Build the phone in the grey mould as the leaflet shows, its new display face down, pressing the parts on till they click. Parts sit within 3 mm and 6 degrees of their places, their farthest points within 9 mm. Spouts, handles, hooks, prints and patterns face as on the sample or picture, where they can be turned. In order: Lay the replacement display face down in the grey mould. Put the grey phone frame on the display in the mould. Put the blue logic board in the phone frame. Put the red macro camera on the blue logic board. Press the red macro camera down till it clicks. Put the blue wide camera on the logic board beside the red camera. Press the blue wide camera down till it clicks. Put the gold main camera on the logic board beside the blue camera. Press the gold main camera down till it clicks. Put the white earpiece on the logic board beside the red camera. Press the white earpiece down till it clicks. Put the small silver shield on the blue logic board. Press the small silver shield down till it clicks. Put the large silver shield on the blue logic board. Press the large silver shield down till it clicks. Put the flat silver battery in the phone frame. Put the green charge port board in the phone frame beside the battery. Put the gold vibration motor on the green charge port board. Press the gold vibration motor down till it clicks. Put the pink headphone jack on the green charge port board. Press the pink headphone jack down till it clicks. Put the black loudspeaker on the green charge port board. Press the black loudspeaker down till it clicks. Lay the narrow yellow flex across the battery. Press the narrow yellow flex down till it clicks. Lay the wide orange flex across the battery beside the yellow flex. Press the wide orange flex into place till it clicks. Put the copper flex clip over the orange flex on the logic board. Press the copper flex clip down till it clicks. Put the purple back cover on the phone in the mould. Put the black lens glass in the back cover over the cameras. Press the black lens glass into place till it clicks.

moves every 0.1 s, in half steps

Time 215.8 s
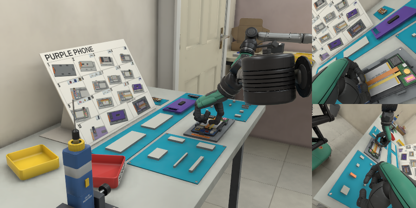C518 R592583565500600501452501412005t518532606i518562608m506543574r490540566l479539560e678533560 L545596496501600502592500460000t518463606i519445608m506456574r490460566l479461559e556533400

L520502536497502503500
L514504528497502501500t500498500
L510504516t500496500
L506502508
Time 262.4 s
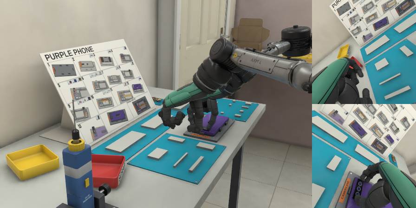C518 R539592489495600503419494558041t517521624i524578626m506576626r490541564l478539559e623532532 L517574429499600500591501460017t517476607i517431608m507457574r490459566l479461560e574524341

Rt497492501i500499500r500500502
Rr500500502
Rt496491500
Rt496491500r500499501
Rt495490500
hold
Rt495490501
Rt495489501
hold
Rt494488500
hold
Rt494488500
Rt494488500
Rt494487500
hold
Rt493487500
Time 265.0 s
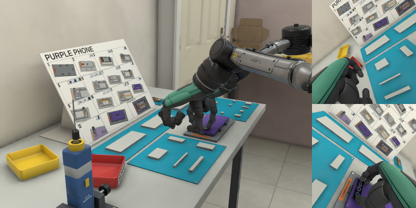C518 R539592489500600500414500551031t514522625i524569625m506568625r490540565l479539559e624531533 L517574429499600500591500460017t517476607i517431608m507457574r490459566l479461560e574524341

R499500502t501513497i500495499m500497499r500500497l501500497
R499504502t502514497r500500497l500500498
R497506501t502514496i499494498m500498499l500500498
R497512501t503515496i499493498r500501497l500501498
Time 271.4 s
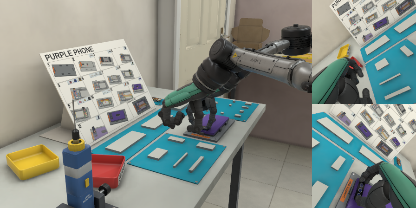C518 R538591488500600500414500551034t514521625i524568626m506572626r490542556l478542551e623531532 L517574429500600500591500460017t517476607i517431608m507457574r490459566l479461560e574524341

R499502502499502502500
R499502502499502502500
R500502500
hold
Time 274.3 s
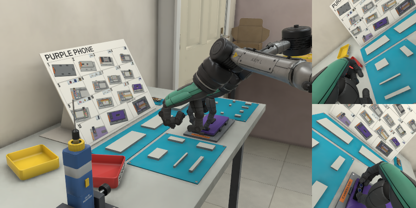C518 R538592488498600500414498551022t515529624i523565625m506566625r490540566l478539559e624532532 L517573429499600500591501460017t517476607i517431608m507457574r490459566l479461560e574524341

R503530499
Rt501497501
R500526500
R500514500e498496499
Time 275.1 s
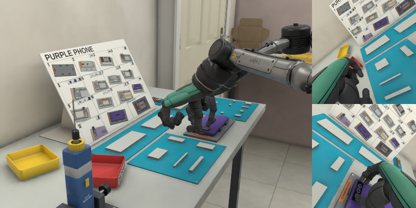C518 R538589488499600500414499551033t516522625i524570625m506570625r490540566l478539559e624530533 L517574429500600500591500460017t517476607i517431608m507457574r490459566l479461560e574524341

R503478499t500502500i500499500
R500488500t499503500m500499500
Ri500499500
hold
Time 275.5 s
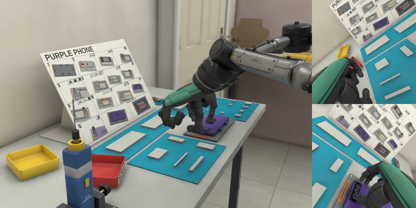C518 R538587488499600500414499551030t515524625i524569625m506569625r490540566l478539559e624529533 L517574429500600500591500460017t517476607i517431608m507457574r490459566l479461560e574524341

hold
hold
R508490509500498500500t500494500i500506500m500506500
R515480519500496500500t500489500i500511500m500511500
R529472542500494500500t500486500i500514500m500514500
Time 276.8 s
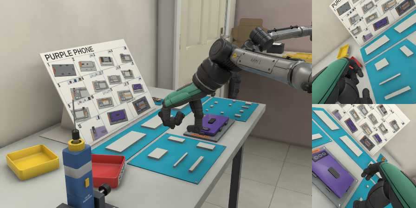C518 R563576524499600501403499526059t515510625i524584625m506584625r490540566l478539559e660523558 L517574429500600500591500460017t517476607i517431608m507457574r490459566l479461560e574524341

R563486589501472498500
R563490589501474498500
R563492587499476497500
R560492584500478500500
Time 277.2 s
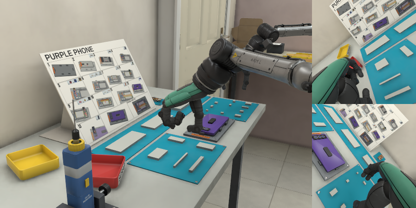C518 R576574541500600500400500508059t515510625i524584625m506584625r490540566l478539559e681524561 L517574429500600500591500460017t517476607i517431608m507457574r490459566l479461560e574524341

R557494580500482500500
R550498570500486500500
R539502556501490498500
R526506537501492498500
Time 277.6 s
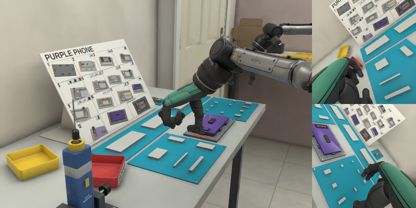C518 R585574555499600501400499499059t515510625i524584625m506584625r490540566l478539559e693524560 L517574429500600500591500460017t517476607i517431608m507457574r490459566l479461560e574524341

R516508524
R509504511500498500500
hold
R500500500
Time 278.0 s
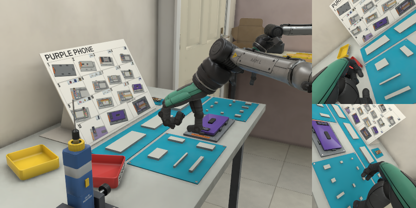C518 R587575557499600501400499498059t515510625i524584625m506584625r490540566l478539559e696524560 L517574429500600500591500460017t517476607i517431608m507457574r490459566l479461560e574524341

hold
hold
hold
hold
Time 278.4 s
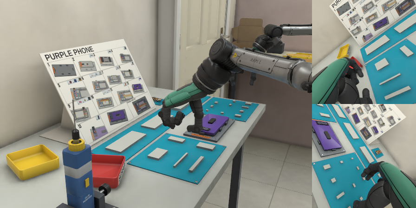C518 R587575557500600501400500498059t515510625i524584625m506584625r490540566l478539559e695525560 L517574429500600500591500460017t517476607i517431608m507457574r490459566l479461560e574524341

hold
hold
hold
hold
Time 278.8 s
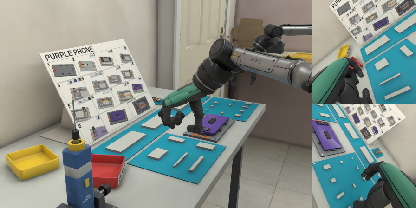C518 R587575557500600501400500498059t515510625i524584625m506584625r490540566l478539559e695525560 L517574429500600500591500460017t517476607i517431608m507457574r490459566l479461560e574524341

done
